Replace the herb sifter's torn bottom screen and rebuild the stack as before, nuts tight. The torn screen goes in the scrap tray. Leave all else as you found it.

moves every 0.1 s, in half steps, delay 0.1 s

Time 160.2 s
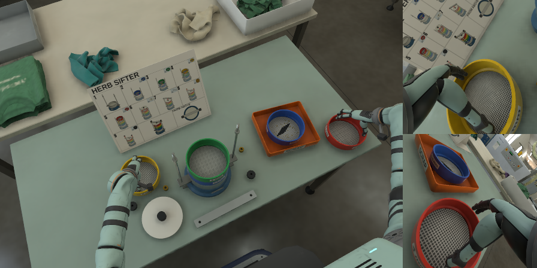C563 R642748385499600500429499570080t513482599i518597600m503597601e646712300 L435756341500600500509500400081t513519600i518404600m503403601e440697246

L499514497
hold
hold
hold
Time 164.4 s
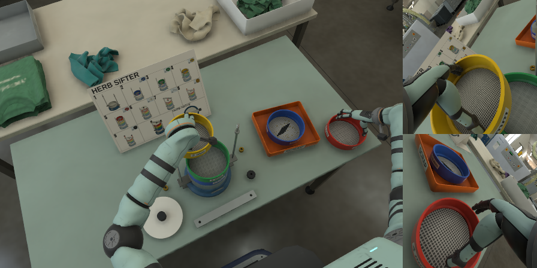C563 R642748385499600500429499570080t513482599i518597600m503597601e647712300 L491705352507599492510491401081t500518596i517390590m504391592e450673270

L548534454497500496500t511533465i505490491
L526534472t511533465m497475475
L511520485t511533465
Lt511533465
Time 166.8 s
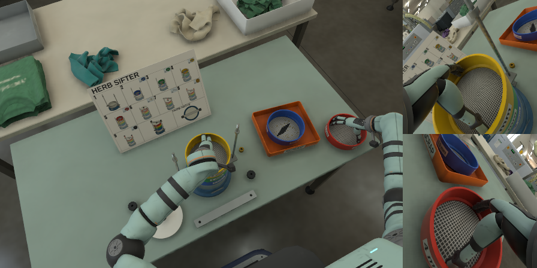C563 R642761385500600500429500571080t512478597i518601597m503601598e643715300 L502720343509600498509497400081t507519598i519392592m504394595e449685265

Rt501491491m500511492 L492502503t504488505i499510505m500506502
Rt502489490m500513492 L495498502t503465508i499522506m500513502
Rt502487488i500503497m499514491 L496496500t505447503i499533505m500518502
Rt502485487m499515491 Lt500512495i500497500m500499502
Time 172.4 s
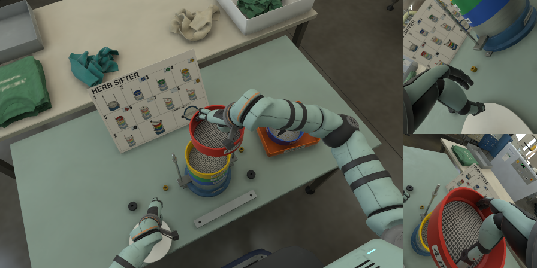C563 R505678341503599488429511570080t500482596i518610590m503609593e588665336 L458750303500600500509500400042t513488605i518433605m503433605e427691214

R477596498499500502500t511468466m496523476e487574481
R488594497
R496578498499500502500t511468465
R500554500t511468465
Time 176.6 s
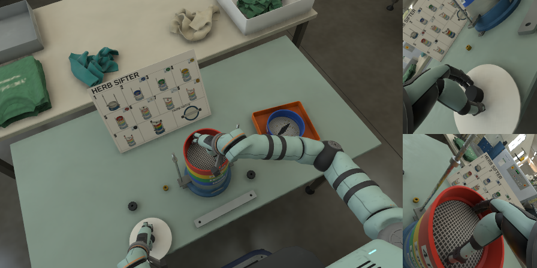C563 R500712344500600501429500570080t513482599i518596600m503597601e587691329 L449759284500600500509500400043t513488605i518433605m503433605e426685197

Rt500499500
R503484499t500501501 Lt500494500i500506500m500506500
R503462499 L503496499500502500500t500489500i500510500m500511500
R503446499t500501500 Lt501486498i500508499m500504499
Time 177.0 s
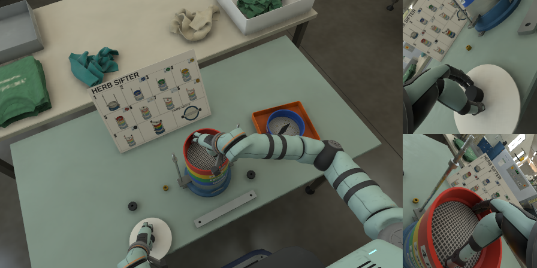C563 R500710344500600501429500570080t513481599i518596600m503597601e587690329 L449759284500600500509500400038t513486605i518436605m503436605e426685197

R503442499 Lt500499500i500501500m500501500
R503454499 Lt500496499i500503499m500502499
Lt502477492i499517495m500511497
Lt505458479i499529488m501517494
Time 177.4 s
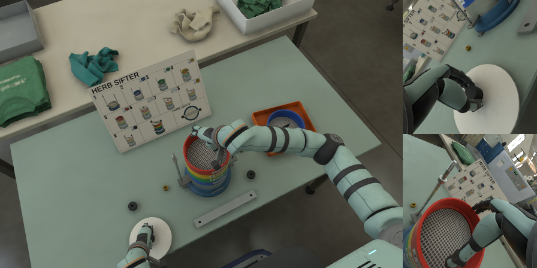C563 R500700344500600501429500570080t513482599i518596600m503597601e586684331 L449759284500600500508500400028t513481604i518440605m503440605e426685197

R504496497 Lt507452469i499533483m501519492
R504496497 Li499532484
Lt506454471m500519492
L503484499t505459476i498529487m500518493
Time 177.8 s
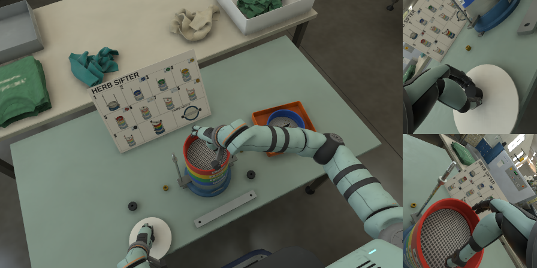C563 R500700344500600501429500570080t513482599i518596600m503597601e586683331 L449759284500600500508500400023t514477604i518443605m504441605e426685197

L503464499500498500500t504464482i498525490m501515495
L503448499t503470487i498520493m502512496
L503440499t502477492i496515495m501509497
L503450499t503485496i493507498m500508498
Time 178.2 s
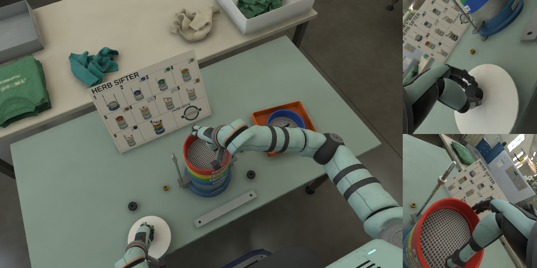C563 R500700344500600501429500570080t513482599i518596600m503597601e586683331 L449751283500600500509500400022t511477604i522445605m503441606e425681196

L503476499t504490498i497505499m501506498
Lt503493498i499503499m501505498
Lt501494499i499502500m501504499
Li499503499
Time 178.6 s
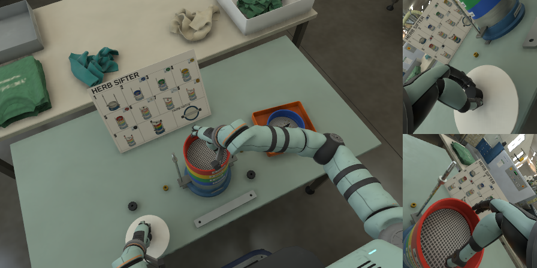C563 R500700344500600501429500570080t513482599i518596600m503597601e586683331 L449747284501600500509500400025t514479604i518443605m503441605e424677196

Lt500487497i499507498m501506498
Lt501478493i499513496m501509497
R506496501 Lt501474491i499515495m501510496
Lt502473490i499516495m501511496
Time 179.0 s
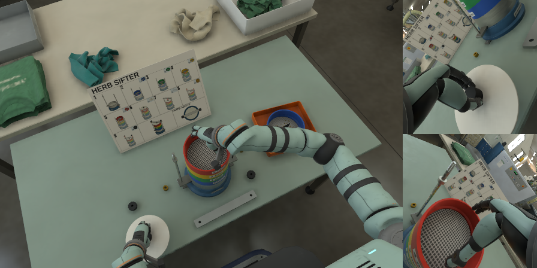C563 R500700344500600501429500570080t513482599i518596600m503597601e586683331 L449747284501600500509500400023t514479604i518444605m503441605e424677196

Lt501475491
Li499515495
Lt501477492i499513496
R506496496t500502501i500497502m500497502 L503490499t501482494i499510497m501509497
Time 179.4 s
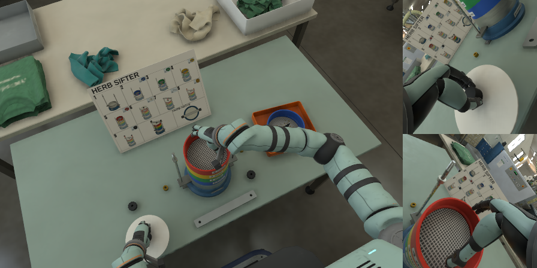C563 R500700344500600501429500570080t513482599i518596600m503597601e586683331 L449747284501600500509500400023t514478604i518444605m503441605e424677196

R525490489t500508504i500491504m500492504 L506472505t500484496i499509498m501508498
R547482480t500511505i500487505m500488504 L512450512499500502500t500486496i499507498m500507498
R572476469t500510504i500487503m500488502 L521424521t500487497
R588476462t500511502m500489501 L527406528497500501500t500489498i499506499
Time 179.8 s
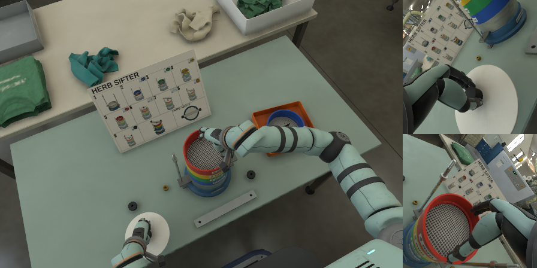C563 R507697341500600501429499570080t513489603i518587604m503588605e590683332 L450740286500600500509500400024t514479604i518444605m503441606e423674197

R595492458t500509501i500491500m500489500 L530400530t500490498i500505499
R592516455t500506500i500489500m500487500e579510497 L530400530497500501500t500488497i500506499
R582540452498502499500t500504500i500487500m500488500e572528487 L528400531497500501500t500489497i500505499m501506498
R569560455t500508500i500493500m500495500e566542478 L527398532497500501500t500491498i499504499
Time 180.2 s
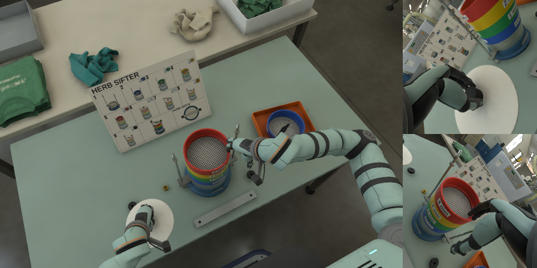C563 R526698332499600502429498570062t513499605i518574605m503574605e607683334 L456718292499600498509498400024t513480605i518444605m503442606e421667205

R555576462497502496500t500512500i500495500m500495500e557556467 L529400533m501505498
R545588470497504496500t500506500i500496500m500498500e548566458 L529402533497500501500t500490498
R533594476498506499500t501522498i500483498m500491499 L532402535t500488497i500505498m501506498
R525598481500508500500t500501500i500499500m500498500 L536404537497500501500t500487497i500506498
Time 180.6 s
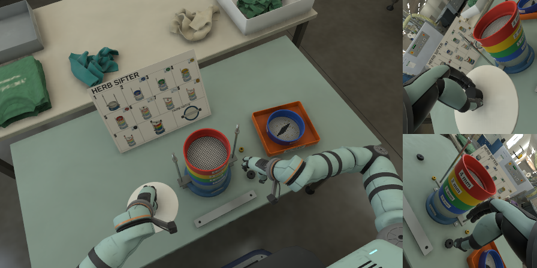C563 R537717324500600500431500572046t513509605i518567605m503568605e621695327 L462697300498600496509496401025t513480605i517444605m503442606e421659216

R518600486500512500500t500509499i500496500m500496500 L538408542t500485496i500507498m501507498
R513600491500516500500t500494500i500508501m500502500 L541412545497502501500t500481494i499510497m500509497
R508600493500520500500m500502500 L547420551t501479494i499511497
R507598494499520502500 L553430556
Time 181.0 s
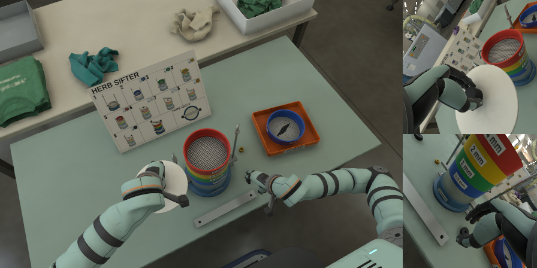C563 R541739322501600500439500579036t513515604i518563605m503565605e627709315 L470678310498600493509494401024t513479604i518444605m503441606e424651233

R504580495501516503500t500498500 L561446564500500500500m501510496
R504558497502512501500 L566462571497500501500t501482494i499510497
R501530498 L570486572t501484496i499509498m501509497
L570508572t501485496i499507498m501508497
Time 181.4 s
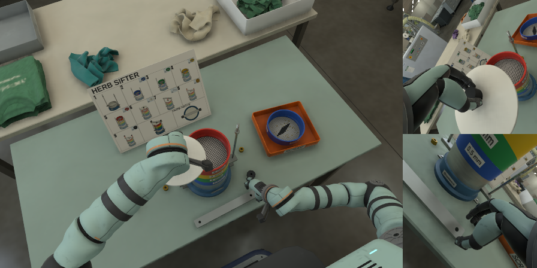C563 R541756322500600500448500585042t513512604i518566605m503567605e628717306 L486668327497600491509491401024t513479605i518444605m503442606e438643257

R501498498 L565530570500500500500t501486496
L559548563t500487496i499506498
L548566549500500500500t500488497m501507498
L535580534t500486496e532560535
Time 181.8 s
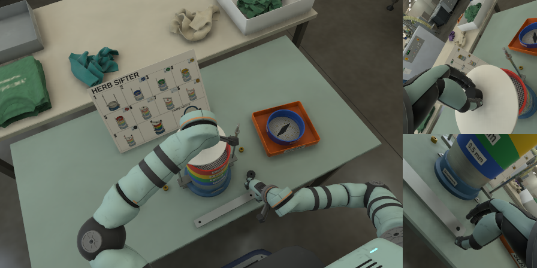C563 R541756322500600500448500585042t513512604i518566605m503567605e628717306 L498676340497599489509489401024t513480604i517444605m503442605e448645268

L518576519502500501500t501480494i500510497m500509497
L506558505t502477492i500512496m500511496
L501530498500500500500t502477492
L499508497500500500500
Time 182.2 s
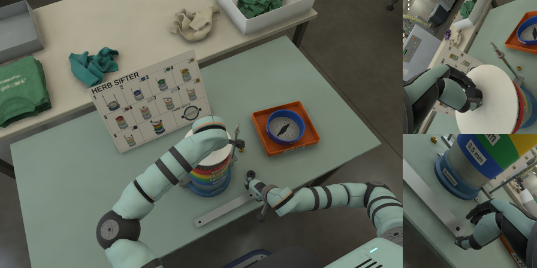C563 R541756322500600500448500585042t513512604i518566605m503567605e628717306 L502691344496599488509489401023t513479604i518445605m503441606e453656274

Lt501478493
hold
Lt501481494i499510497
Lt501483496i499509498m501509497
R496496498 L498496495t501485496i499507498
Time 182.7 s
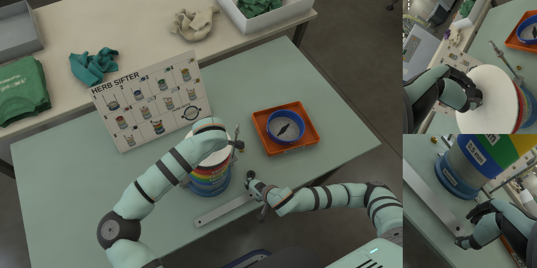C563 R541756322500600500448500585042t513512604i518566605m503567605e628717306 L502692344496599489509489401023t513479604i518445605m503441606e453656274

Lt500487497i499506499m501508497
L497496496t500488497i499505499
R499498497 Lt500490497i499504499m501507497
Lt500490498
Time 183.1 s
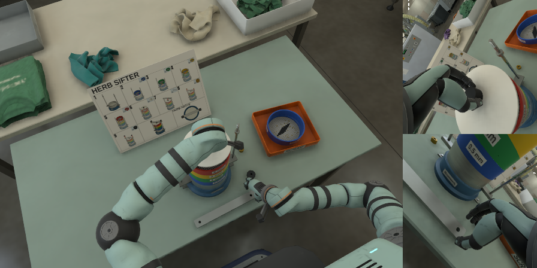C563 R541756322500600500448500585042t513512604i518566605m503567605e628717306 L501692344496599489509489401024t513479605i518444605m503441606e452657273

hold
L501502498t501483496i499508498m500508497
L502512496501500503500t502477493i499511497m500510497
L501518498
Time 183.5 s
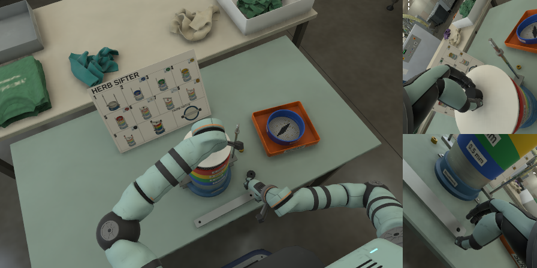C563 R541756322500600500448500585042t513512604i518566605m503567605e628717306 L501693344496599489509489401024t513480605i518444605m503442605e452657273

L502514501t501479493
L502508501502500501500t501482494i500509497
L500504500504500500500t501485496i500508498m501509497
L499504497511500501500t500486496i500507498m501508497
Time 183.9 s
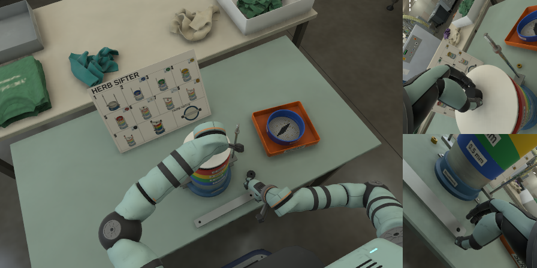C563 R541756322500600500448500585042t513512604i518566605m503567605e628718306 L501697344495599490509490401023t513479604i518444605m503441606e453659274

L501508494517500501500t500487497i499506499m501508497
L502508492515500500500t500488497i499505499
hold
L499498497502500501500t500489497m500507497
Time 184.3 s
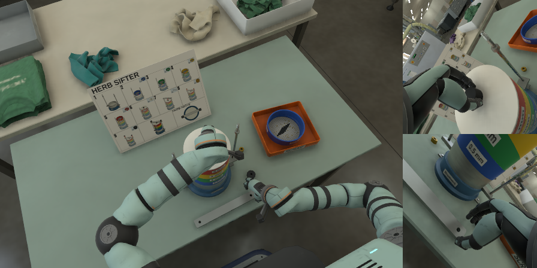C563 R541756322500600500448500585042t513512604i518566605m503567605e628718306 L502699344494600500509500400024t513480605i518444605m504442605e450662272

Li499504499
Lt500490498
Lt500495499i500502499m501503499
L499498497t500499500i501500500m501500500
Lt500501500i500499500m500499500
L499498497500502500500t500501500i500498500m500498500
Lt500502500i500497500m500498500
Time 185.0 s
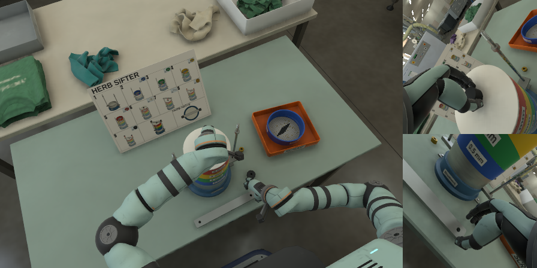C563 R541756322500600500448500585042t513512604i518566605m503567605e628717306 L501699344494600500509500400027t513482605i518443605m503441605e450663271

Lt500503500i500497500m500497500
L499486497t500508500i500491500m500493500
L502466496500498500500t500506500m500494500
L498458481
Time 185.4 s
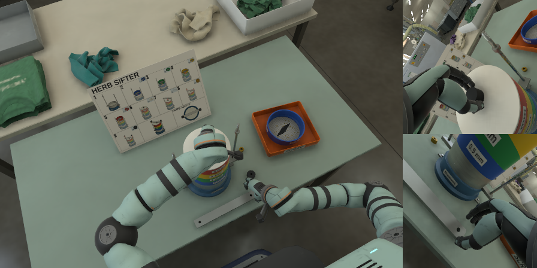C563 R541756322500600500448500585042t513512604i518566605m503567605e628718306 L501697344494600500508500400037t513486605i518437605m503436605e450662271

L490458451t500501500
L480470424
L475488407
L475510402
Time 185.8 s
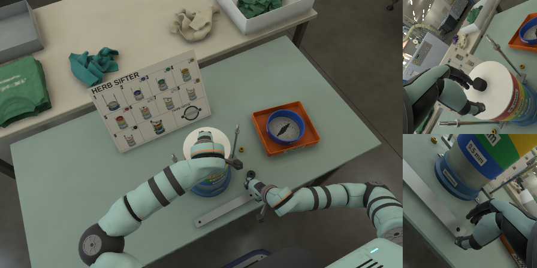C563 R541756322500600500448500585042t513512604i518566605m503567605e628717306 L498690330494600501509501400043t513488605i518433605m503433605e441656263

L478534406498498499500
L481556418
L486572432498496499500
L489582442498492499500
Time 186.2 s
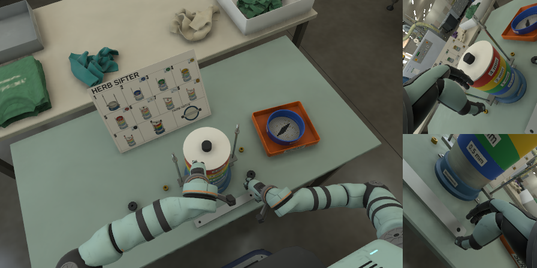C563 R541756321500600500448500585042t513512604i518566605m503567605e628717306 L494700314495600501510501401043t513488605i518433605m503433605e434658254

L494590451498492499500e489566473
L495594458498494499500
L496596465499494497500
L496596470501492498500
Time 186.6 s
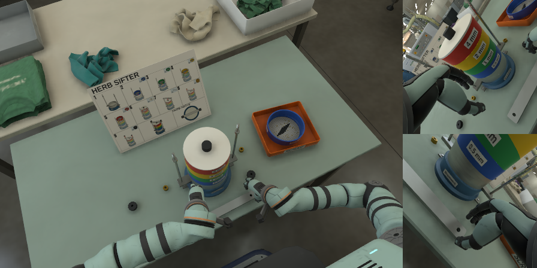C563 R541756322500600500448500585042t513512604i518566605m503567605e628718306 L492720304496600500515501401043t513488605i518433605m503433605e431672247

L498598475501488498500
L499600479499486497500
L499600484500484496500
L501586489502484496500e517554482
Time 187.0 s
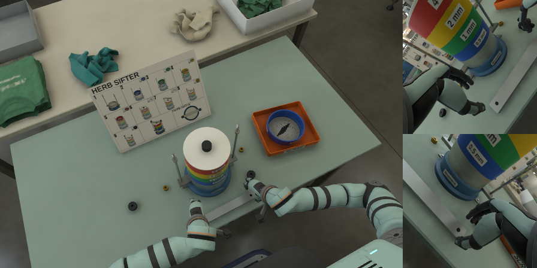C563 R541756322500600500448500585042t513512604i518566605m503567605e628718306 L492746299499600499526500404043t513488605i518433605m503433605e433692239

L501568494501486498500e516540490
L499542497501492498500e511526494
L501516498e504510495
Le501502498
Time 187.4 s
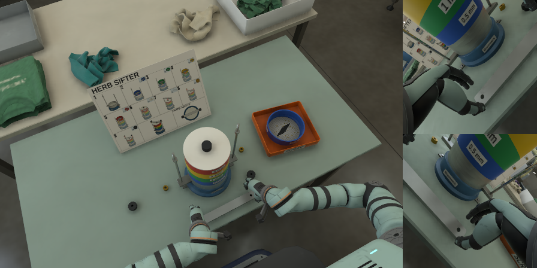C563 R541756321500600500448500585042t513512604i518566605m503567605e628718306 L491756298500600499533499406043t513488605i518433605m503433605e436698238

hold
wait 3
L502496501
hold
hold
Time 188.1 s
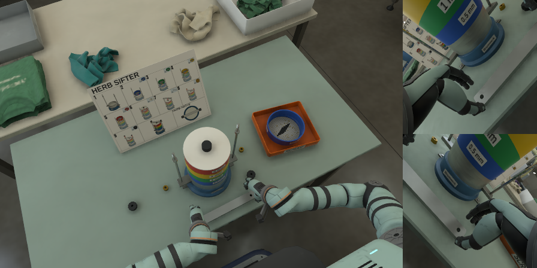C563 R541756322500600500448500585042t513512604i518566605m503567605e628718306 L492756298500600500533500405043t513488605i518433605m503433605e436698238

hold
R500510500 L502512496500498500500
R500524500500498500500 L503524495
R500528500e501496503 L502528496500498500500
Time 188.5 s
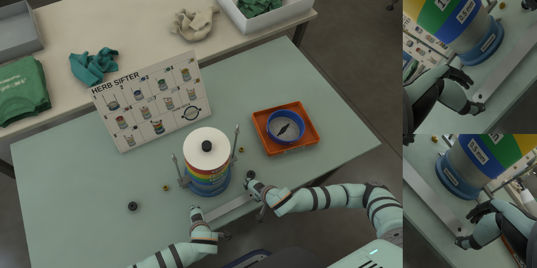C563 R541758322500600500448500585042t513512604i518566605m503567605e628718306 L492758298500600500533499406043t513488605i518433605m503433605e437699238

R501526498 L501526498
R501514498 L501516498
R501502498
hold
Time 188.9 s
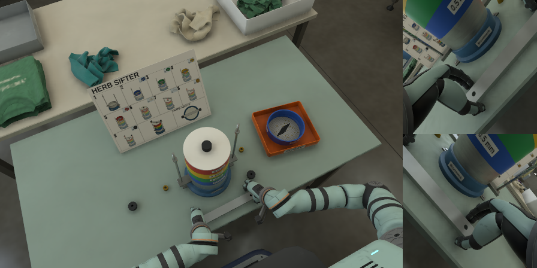C563 R540763322500600500447500585042t513512604i518567605m503567605e628718306 L492763298500600500534500406043t513488605i518433605m503433605e438701237

hold
Rt500506500i500495500m500495500 Lt500494500i500505500m500505500
Rt500511500i500489500m500489500 L501502498500502500500t500488500i500511500m500511500
R500500500500502500500t500506500i500493500m500494500 Lt500489498i500506499m500503499
Rt501521495i500487497m500495498 Lt503467489i499520495m500509497
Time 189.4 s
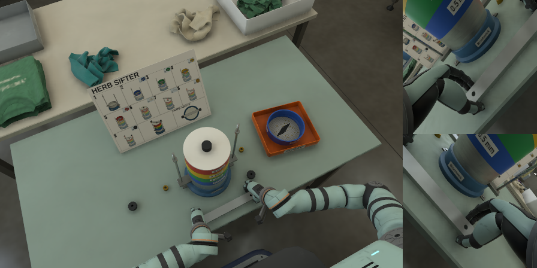C563 R540763322500600500447500585029t513518604i518560605m503559605e628718306 L492763298500600500533500406031t513484605i518440605m503440605e438701237

Rt504539483i499475491m500489496 Lt506452474i499530487m501516494
Rt507549470i499467484m501484493 Lt507453471i499533484m501518494
Rt507546471i499467484 Li499534483
Rt507546470i500465483m501482493
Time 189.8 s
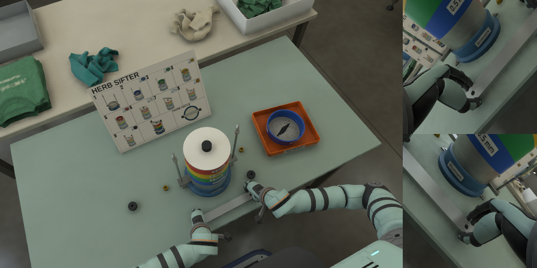C563 R540763322500600500448500585023t513523604i517559605m504558604e628718306 L492763298500600500533500406023t514477604i517441604m504442604e438701237

R501500498 Lm500516493
R501498498t507545471i499466483 L501498498t506456472i499533484m500516494
R501486498500498500500t506542475i499469486m500484494 L501486498500498500500t505458475i499530487m500514494
R501468498t504538480i499473489m500486495 L501468498t504461479i499528489m500513495e492486507
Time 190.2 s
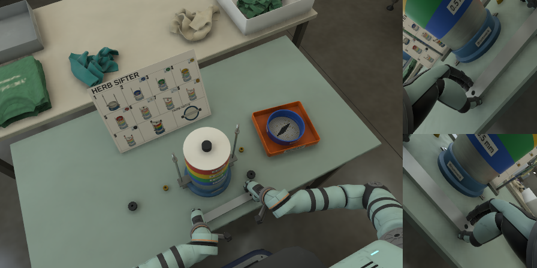C563 R541762322500600500448500585023t514523604i518559605m504558604e628718306 L492762298500600500534500406023t514477604i518441605m504442604e438701237

R500436500500498500500t503533484i499477491m499489496 L499438502t504463481i499527489m500512495e485470513
R498412504t502530488i498479493m499490497 L497412505t503465483i500526490m500511496e483458517
R495398506t501527490i496481494m499491497 L497398507t503467485i499524491e482450520
R496394509t501525491i499482495m500492498 L496392509t502469486i497521492m500510496e483444523
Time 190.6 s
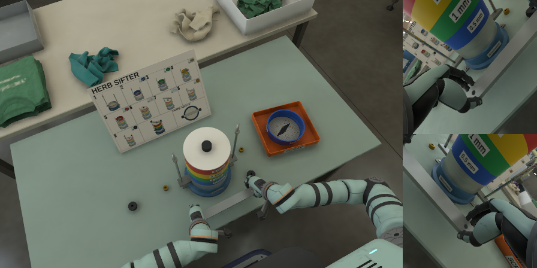C563 R540748323500600500447500585024t514522604i518559605m503558605e627716309 L491748299500600500535500406024t514478604i522441605m504442604e435696239

R495392511t501524491i499483495m501493498 L497390512t501471488i495520493m499509497e486438526
R493390515 L495390515t501472489i499521493m500509497e486430526
R493392515t501526490i499481494m501492497 L492392516t502469487i499523492m500510497
R492390516t502532486i500477491m500489495 L492390516t503467485i499524491m501510496
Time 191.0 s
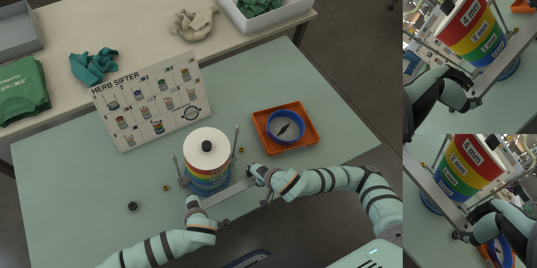C563 R539725326499600500447500585024t514522604i517559605m504558605e621710317 L490725302500600500534500406024t513478604i518441605m503442604e432682244

R491390520500502500500t502534484i500475490m500488495 L492390518500502500500t503465484i499525490m500511496
R489392524t503535483 L489394524i498525490
R486396531t503536483i498475490 L486396531t503464482i498526489
R482400538e472418536 L482400538i494525490
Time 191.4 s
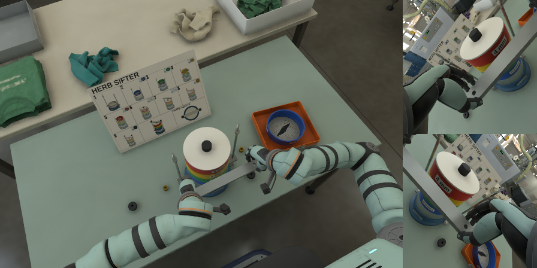C563 R536700332500600500448500585023t514522604i520558605m504558604e613688331 L487699308500600500534500406024t514478604i521442605m503443604e430661248

R477406549t502535483e467438524 L479408550t503465483
R472416560t502534484i498476491m500489496e460456515 L471418562
R467432571500500500500t502532485i498478491m500490496e452476508 L466434573
R463452575t502531486i498478492e446496501 L465452576t501466485i492522492m501509497
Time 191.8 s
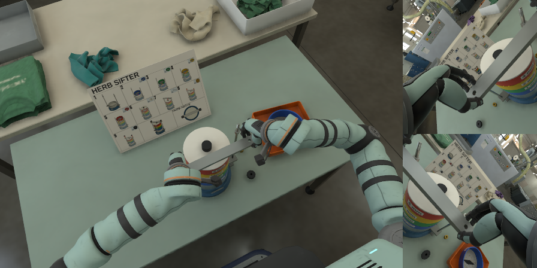C563 R531683343500600500448500585024t514522604i519558605m503558604e607678335 L481683320500600500534500406024t515479604i525442605m503443604e432654250

R469482561t502531487e454516494 L470482563t501468486i492521492m501508497
R481506542t503532486 L481506542t500470487m501507497
R493510519t503533485i501477491 L492510518t502471488i498521492
Lt502470487m500509496
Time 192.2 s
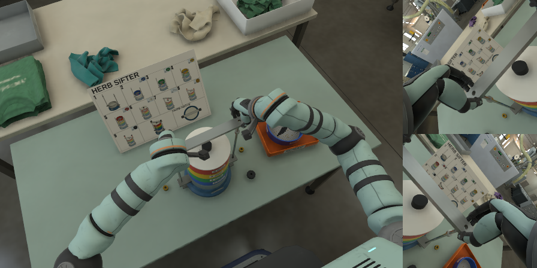C563 R525681356500600499448501585024t513522604i516558605m503558604e598679335 L476681332501600499534499406024t514478604i518441605m504442604e435655255

Lt502467485i499524491m500510496
R502498496 Lt503465483i499525490m500511496
Lt503464483
Rt501532486i498478492
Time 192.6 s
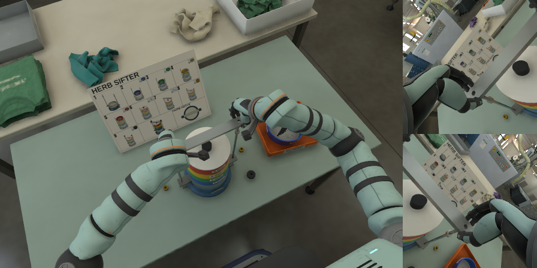C563 R525681356500600500448500585024t514522604i519558605m503558604e598680334 L476681332500600500533500406023t513478604i514442605m503442604e435656256

hold
L501498498
hold
Lt503464482i504526489m501512495
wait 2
R504500497 L501502498t503462481i504526489
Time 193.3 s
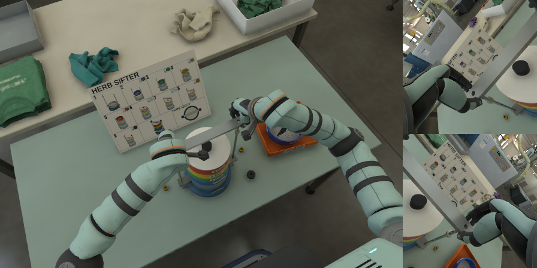C563 R525681356500600500448500585024t514522604i518558605m503558604e598680334 L476682332500600500533500406023t513478604i512442604m503443604e435656256

R504506497 L501506498t503461480i504527489
R501508498 L502508496
R501508498 L502508496t501463481i498525489
R502508496 L501508498500502500500t500464483i497524490m501511496
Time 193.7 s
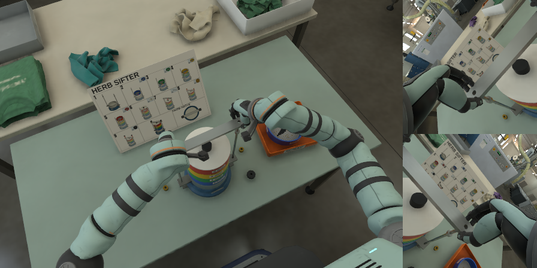C563 R525683356500600500448500585024t513522604i518558605m503558604e598682334 L475684332500600500534500406023t514478604i520442605m503443604e435657255

R502506496 L503508499t500465484i496523491m501510496
R501502498 Lt500466484
Lt501467485m500510496
L500496496
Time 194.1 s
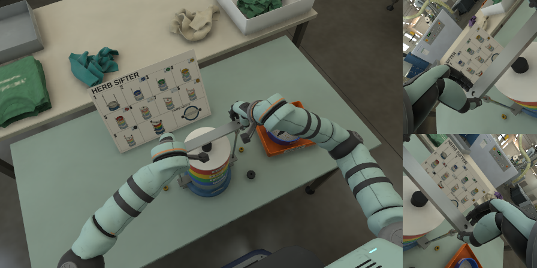C563 R525685356500600500448500585024t513522604i518558605m503558604e598683333 L476685332500600500533500406024t513478604i515442605m504442604e435658255

Lt501466485i501524491
R504498497 L499498497
R504508497 L501508498
R503518499 L501516498
R503514499 L501512498
